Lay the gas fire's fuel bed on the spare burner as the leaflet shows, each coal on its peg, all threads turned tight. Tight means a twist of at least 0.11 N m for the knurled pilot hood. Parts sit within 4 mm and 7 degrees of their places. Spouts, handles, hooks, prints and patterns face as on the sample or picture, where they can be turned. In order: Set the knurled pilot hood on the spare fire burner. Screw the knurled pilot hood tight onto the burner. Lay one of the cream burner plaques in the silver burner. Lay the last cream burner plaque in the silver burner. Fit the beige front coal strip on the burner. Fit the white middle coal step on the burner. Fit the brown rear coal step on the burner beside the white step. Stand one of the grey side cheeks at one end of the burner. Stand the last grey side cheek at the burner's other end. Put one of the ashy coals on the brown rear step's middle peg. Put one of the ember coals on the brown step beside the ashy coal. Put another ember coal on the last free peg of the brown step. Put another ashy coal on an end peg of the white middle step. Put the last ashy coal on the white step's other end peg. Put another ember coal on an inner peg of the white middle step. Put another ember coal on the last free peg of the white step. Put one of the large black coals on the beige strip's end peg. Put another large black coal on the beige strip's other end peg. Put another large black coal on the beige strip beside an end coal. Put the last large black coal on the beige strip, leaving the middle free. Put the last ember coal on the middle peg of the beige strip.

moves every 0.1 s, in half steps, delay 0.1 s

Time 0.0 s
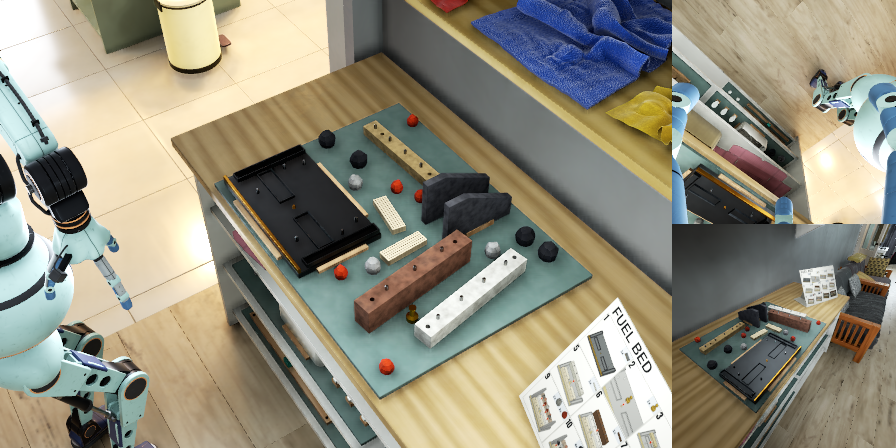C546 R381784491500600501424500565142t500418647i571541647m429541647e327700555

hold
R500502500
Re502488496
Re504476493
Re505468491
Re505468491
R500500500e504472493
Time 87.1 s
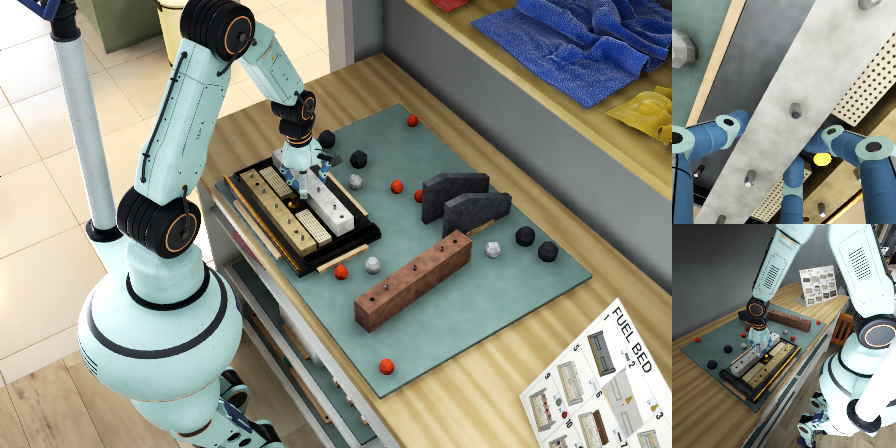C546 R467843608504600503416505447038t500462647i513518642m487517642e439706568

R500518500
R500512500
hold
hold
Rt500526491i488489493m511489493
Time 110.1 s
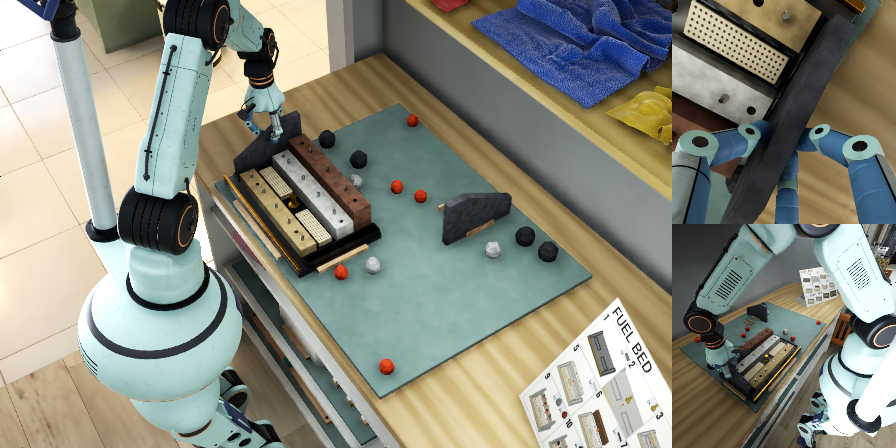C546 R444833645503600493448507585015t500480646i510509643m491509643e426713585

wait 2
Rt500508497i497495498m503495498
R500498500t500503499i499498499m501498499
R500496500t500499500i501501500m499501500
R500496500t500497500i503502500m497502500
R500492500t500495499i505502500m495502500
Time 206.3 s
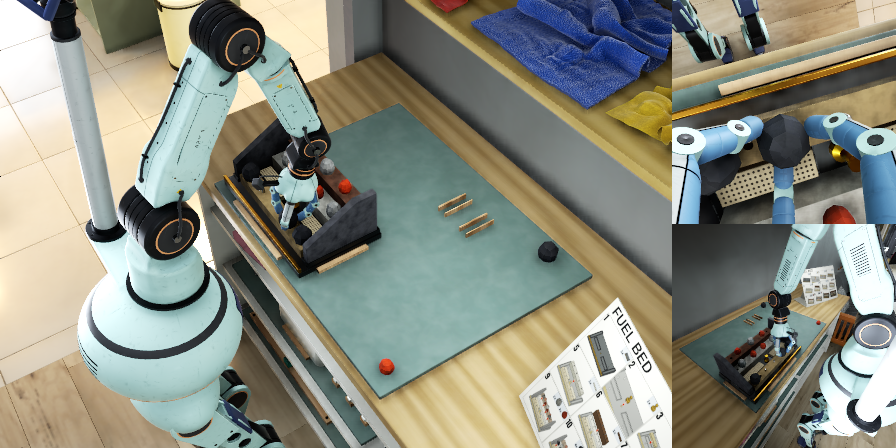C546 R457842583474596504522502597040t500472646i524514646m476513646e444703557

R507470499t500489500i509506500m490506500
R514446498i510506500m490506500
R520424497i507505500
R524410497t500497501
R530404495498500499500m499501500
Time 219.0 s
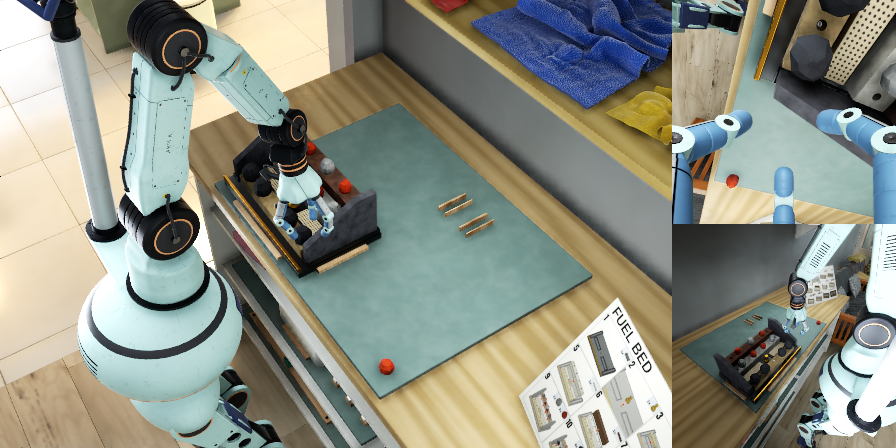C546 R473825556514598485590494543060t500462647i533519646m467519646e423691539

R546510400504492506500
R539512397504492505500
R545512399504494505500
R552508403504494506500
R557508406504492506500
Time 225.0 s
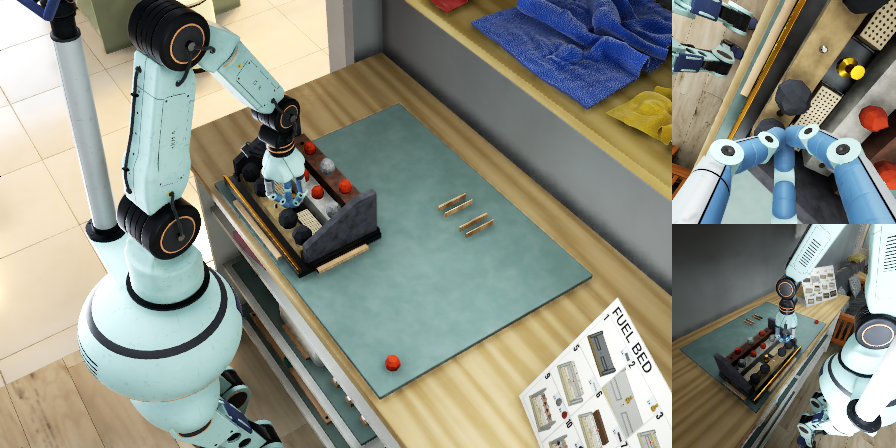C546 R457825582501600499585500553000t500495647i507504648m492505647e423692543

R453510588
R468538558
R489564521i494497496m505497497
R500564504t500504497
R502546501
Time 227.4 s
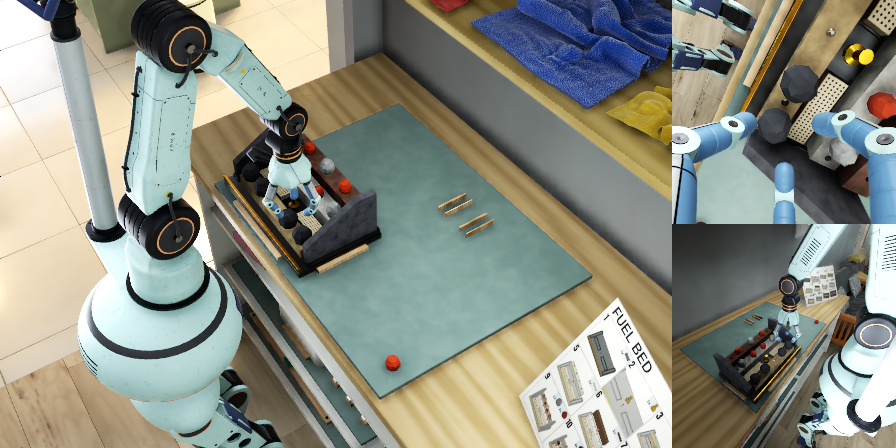C546 R463826573499600501585500553052t500466647i530518647m471517647e425692541

R555504409t500501500i499499500
R555506409
R554506411498498499500
R554506411
R555506409
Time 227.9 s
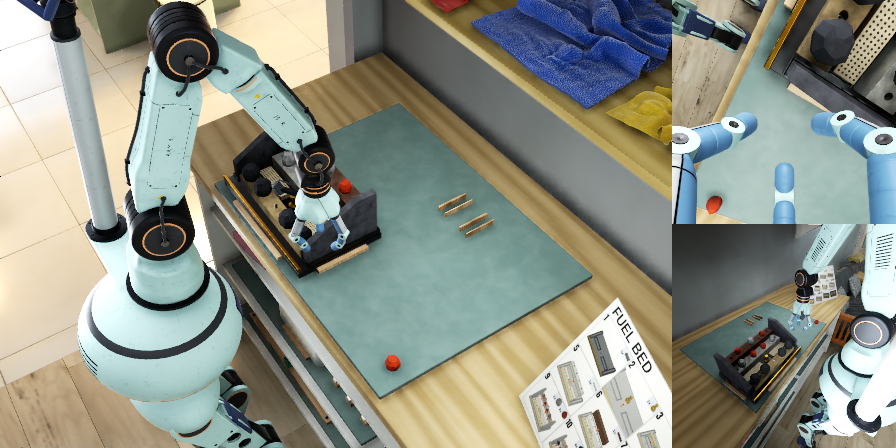C546 R478827549499600501584500554051t500467647i529517647m471517647e431692536

R554506408
R554506411496498498500
R555506409
R554504411
R554506411
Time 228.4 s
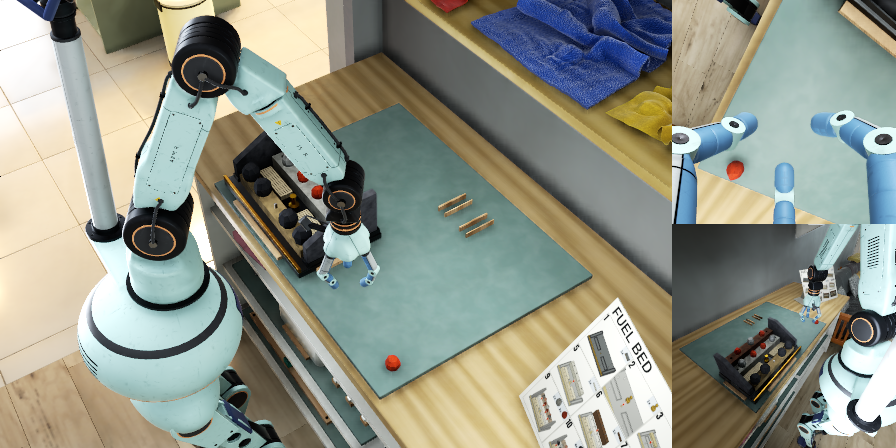C546 R492828524499600501583500555051t500467647i529517647m471517647e441696529

R554508411498498499500
R554514411
R553526415
R547540425
R534556446
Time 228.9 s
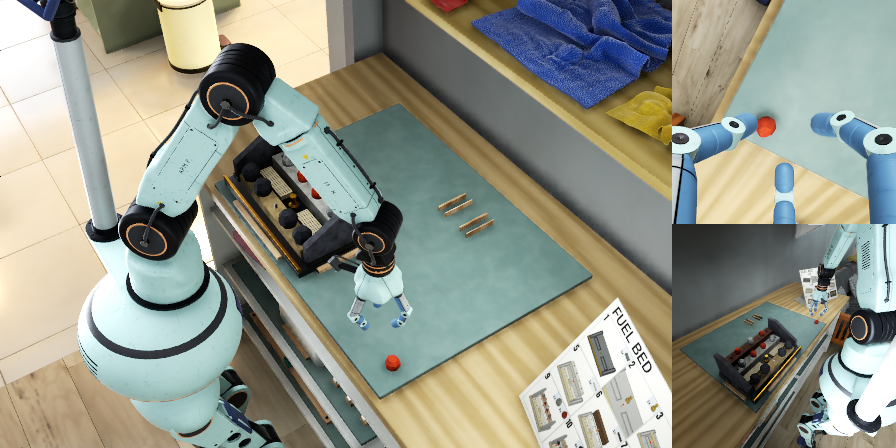C546 R507832500499600501583500556051t500467647i529517647m471517647e454703518

R521566468
R509558487
R502544496
R500526500
hold
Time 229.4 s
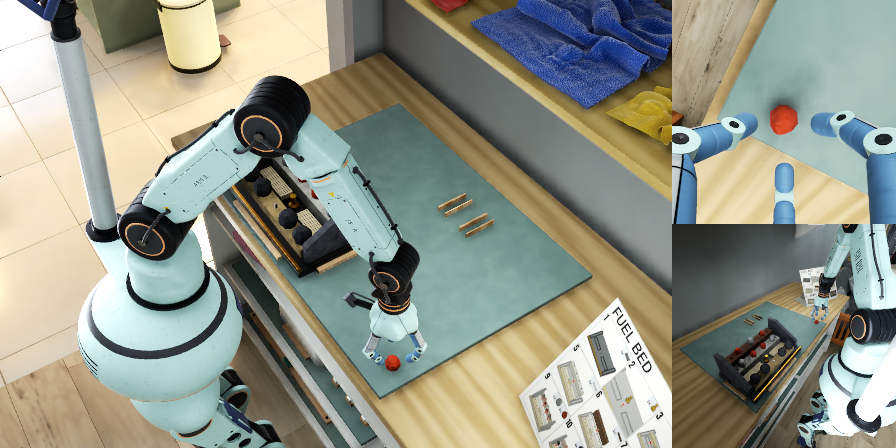C546 R512846492499600501583500556051t500467647i529517647m471517647e466712511

hold
hold
R498516499t500505500i496497500m505497500
R498530499
R500530500t500505500i496497500m505497500
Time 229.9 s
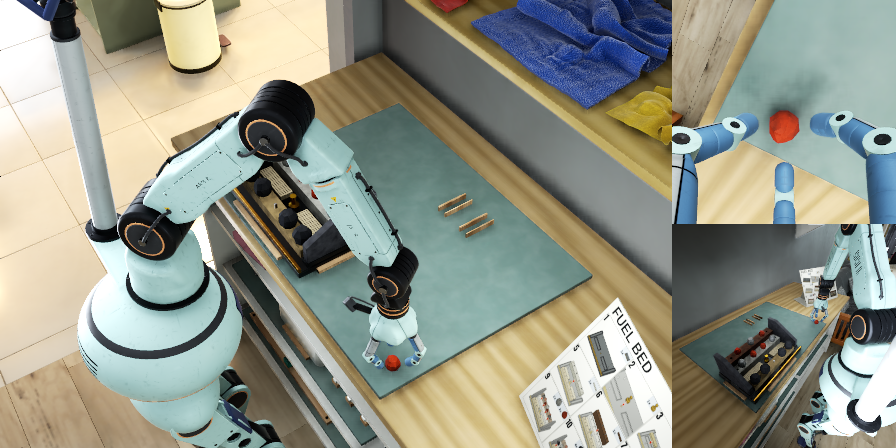C546 R512850492500600500583500556047t500469647i527516647m473516647e467714511

R500520500500498500500t500505500i495497500m505497500
R499512502t500505500i495497500m505497500
R499508502t500505500i495497500m505497500
R500506500t500505500i495497500m505497500
Rt500505500i495497500m505497500
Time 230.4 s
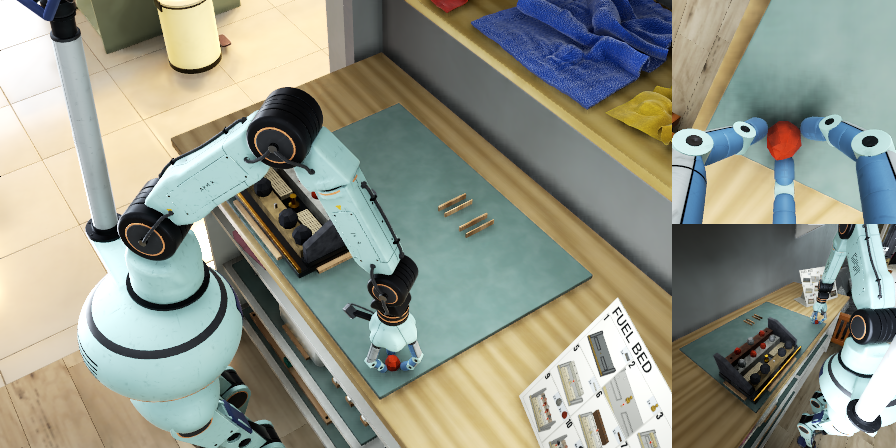C546 R512854492500600500582500557031t500476647i521512647m480512647e470717510

R500502500t500501499i498499499m502498499
Rt500503498i494497497m506496497
Rt500507497i490494495m510494495
Rt500509496i489494494m512494494
Rt500508497i489494495
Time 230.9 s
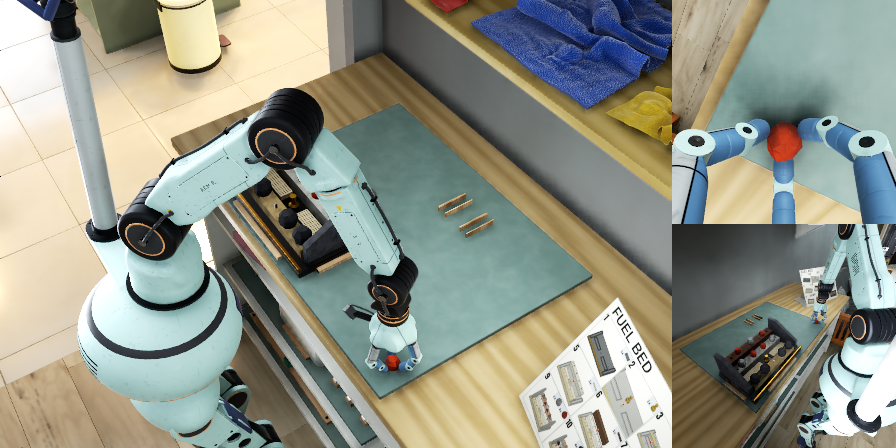C546 R512854492500600500582500557027t500478646i519511646m482510646e470717510

R500496500m510495495
R500476500
R500452500
R497426501
R494408508
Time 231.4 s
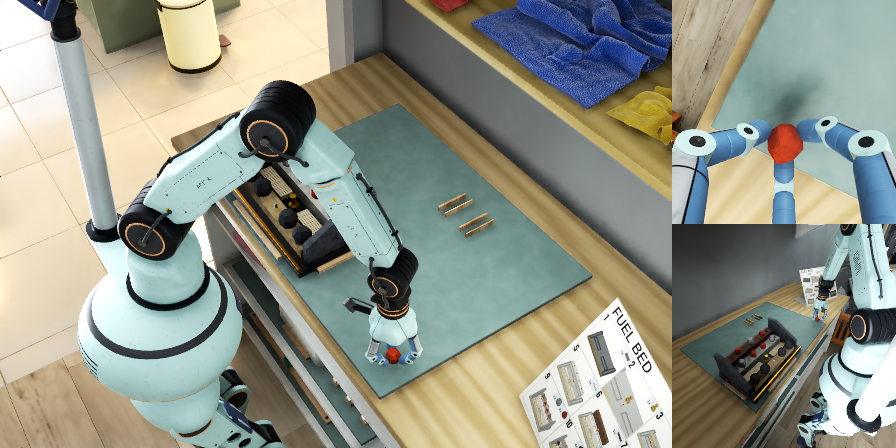C546 R512847492500600500582500557025t500479646i518510646m483510646e467714511

R479418532
R465434561
R455460580499502502500
R447480590
R445492591502502501500
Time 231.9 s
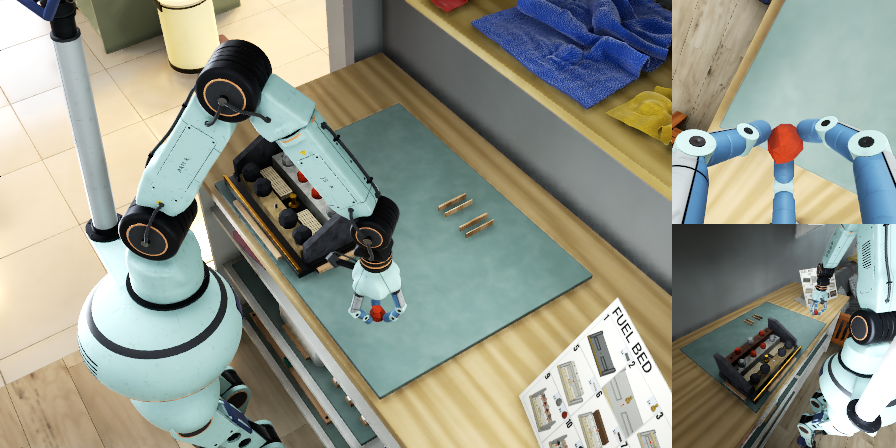C546 R503829506500600499583501556025t500479646i518510646m483510646e451701520

R445496591
R443498594
R446500593
R445500595502502501500
R446498592
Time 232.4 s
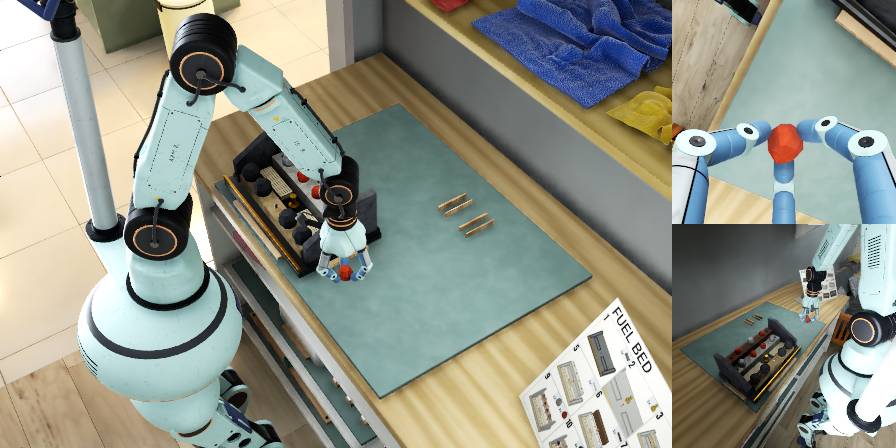C546 R488828532500600499583500555025t500479646i518510646m483510646e439695531

R444498593
R443498594
R445498595502502501500
R445498595
R445498595
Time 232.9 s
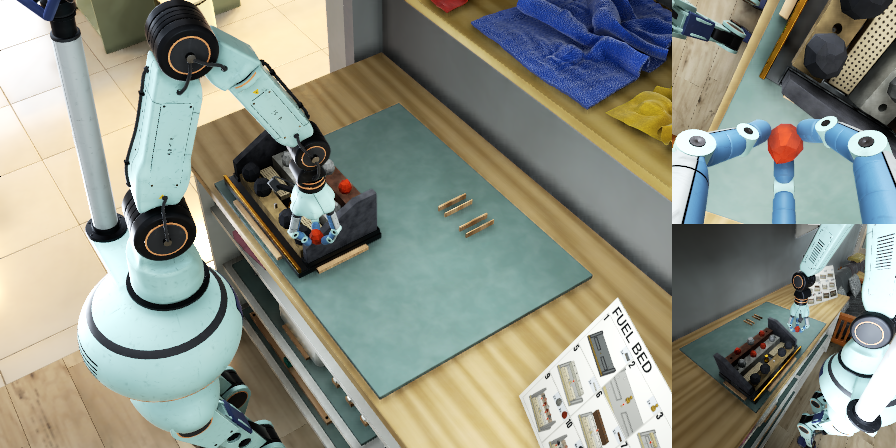C546 R473828557500600499584500554025t500479646i518510646m483510646e429692538

R445498595
R446498593
R445500595504502502500
R446506593
R446514592
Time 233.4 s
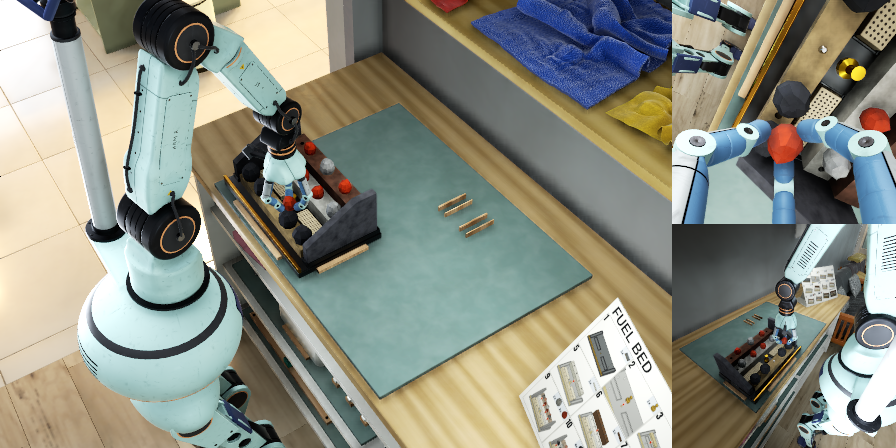C546 R457827582500600499585500553025t500479646i518510646m483510646e425692544

R457528575i491494496m510496496
R470544554
R485548528
R495542511
R499524502
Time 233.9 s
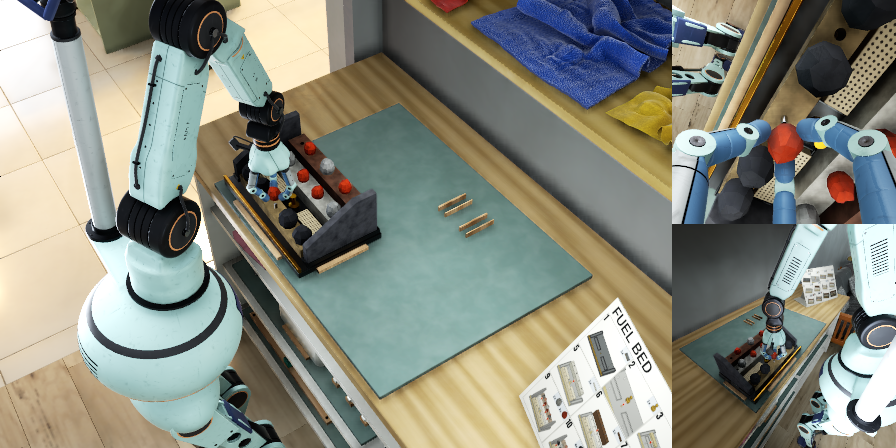C546 R449837597500600500585500553025t500479646i519510646m483510646e428697558

hold
hold
R503508499493502505500
R503514499488502510500i490495495m509495496
R501516503
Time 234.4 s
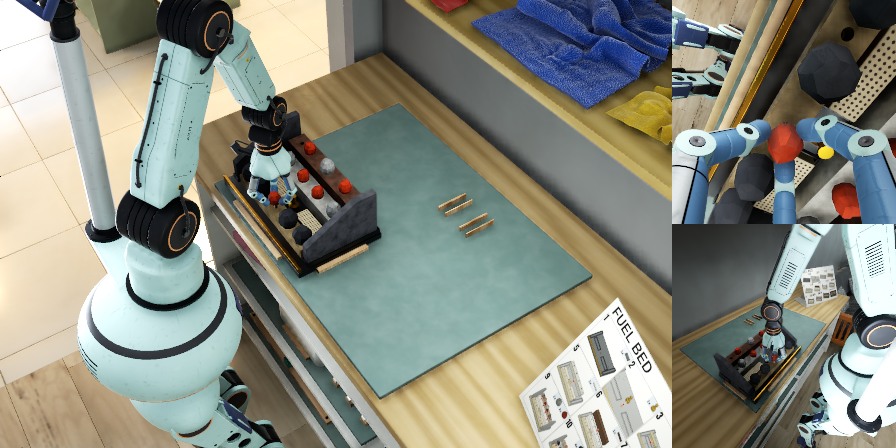C546 R449840596497600497585504552025t500479646i519510646m483510646e431699562

R499518502
R498518499
R500516500
R502508501
Rt500507497i490496496
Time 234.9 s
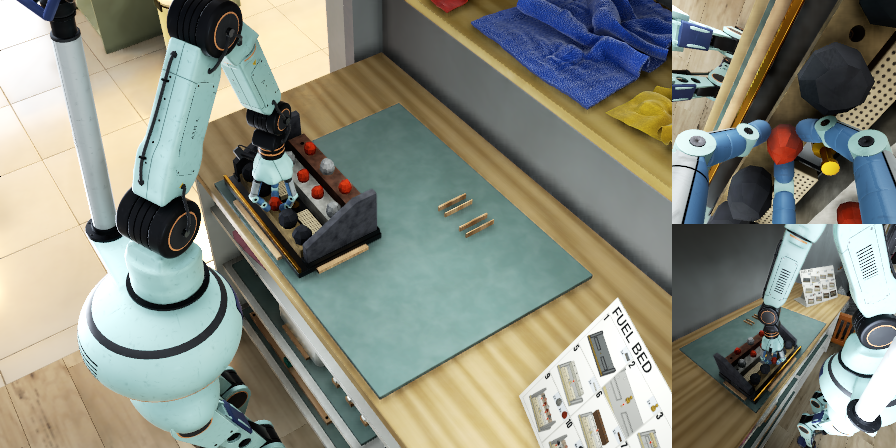C546 R449844596495600495585507552024t500479646i518509645m483510646e434703566

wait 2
R500500500499500502500t500504498i495498498m505498498
Rt500499500i500499500m501500500
R500496500t500498500i502501500m498501500
R500490500t500496500i504502500m496502500
R500474500t500490500i508506500m490506500
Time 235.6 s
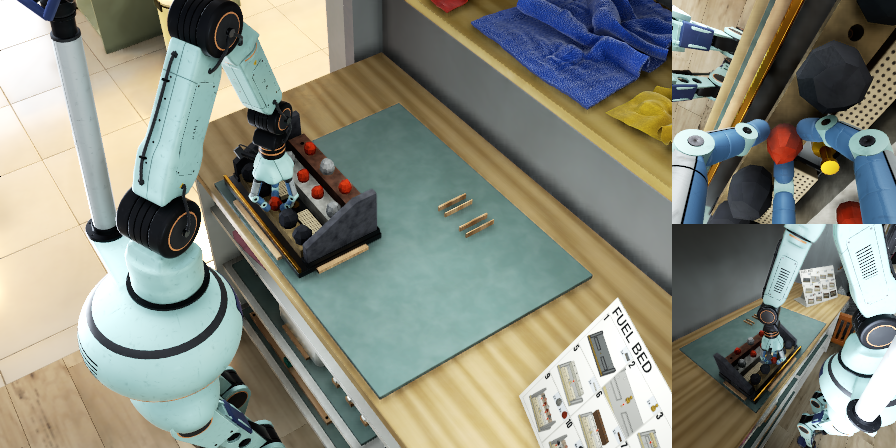C546 R449844596495600495585507552027t500478646i520510646m482510646e434703566

R500456500501500498500i509506500m490506500
R493436496502500496500t500493501i506505501
R486422493504500497500
R480418487504500497500m499501501
R477422484504500497500
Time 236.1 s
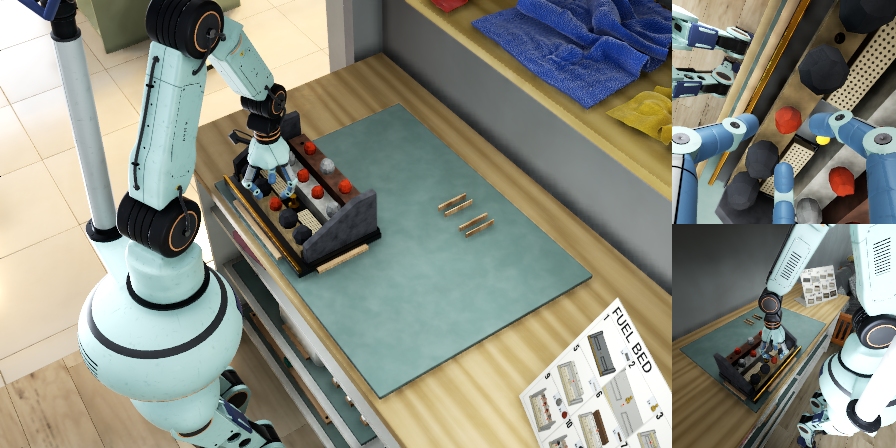C546 R447830596497600497585505552049t500468646i528516646m472516646e426695555

R476432485504500497500
R480442487
R483458489501500498500
R486472493
R491486495
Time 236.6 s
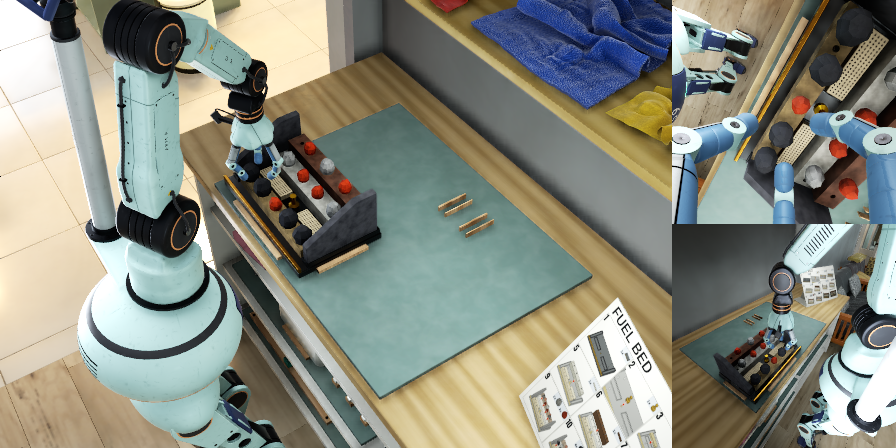C546 R442812592500600500585501552050t500467647i528516646m471517647e414689536

R498496499
hold
hold
hold
hold
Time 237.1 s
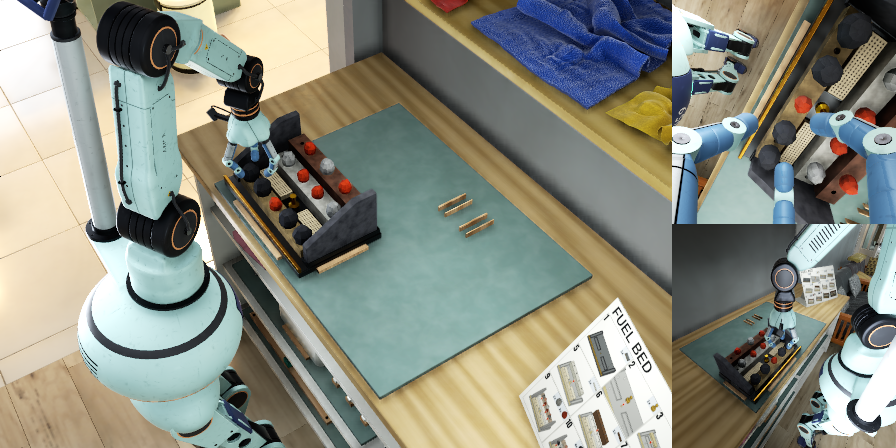C546 R441810592500600499585501553050t500467647i528516646m471517647e413689534

hold
hold
hold
hold
hold
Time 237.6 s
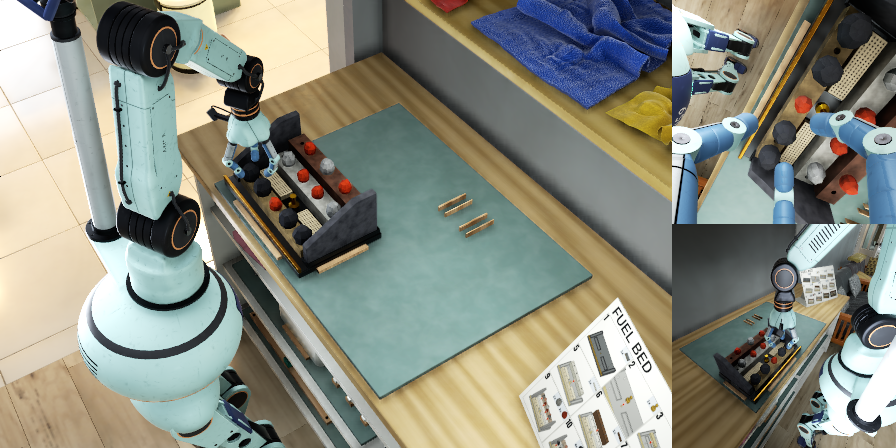C546 R441810592499600499585501553050t500467647i528516646m471517647e413689534

hold
hold
hold
hold
hold
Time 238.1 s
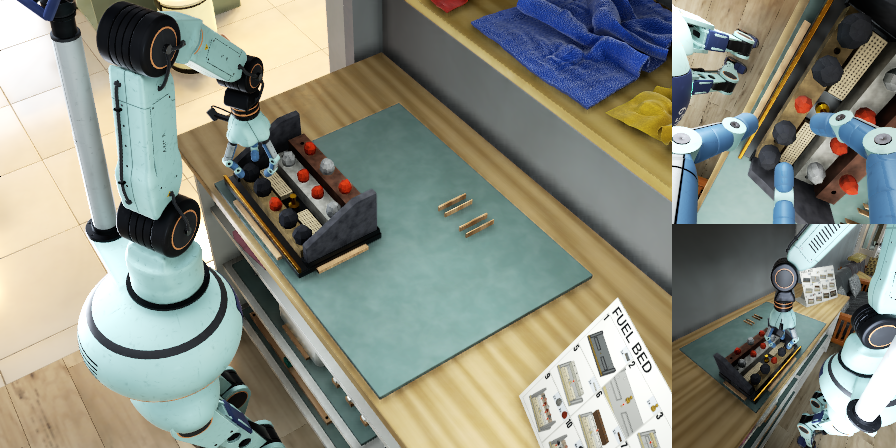C546 R441810592499600499585501553050t500467647i528516646m471517647e413689534

done
